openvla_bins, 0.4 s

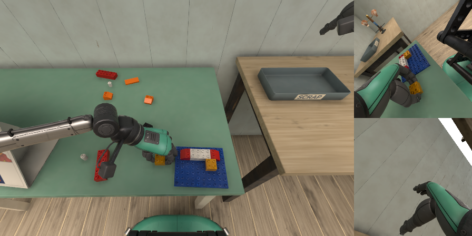R 406 -294 402, 7 -32 95, 5 -95 -32, 96, tips 15 -12 123, 21 106 124, 4 106 125, -13 107 122, -28 104 102. L -50 130 485, 0 59 81, -100 1 -1, 29, tips 15 -21 125, 24 -65 126, 7 -65 126, -10 -40 66, -22 -39 59. Base. Head 0 43. Camera 491, 0 -59 -81

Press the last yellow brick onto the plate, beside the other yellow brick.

128 128 128 128 128 128 255 128 128 128 128 128 128 128 128 128 128 128 128 128 128 128 128 124 122 128 128 128 29 131 104 119 127 139 123 127 138 122 128 128 125 129 128 125 128 128 128 128 128
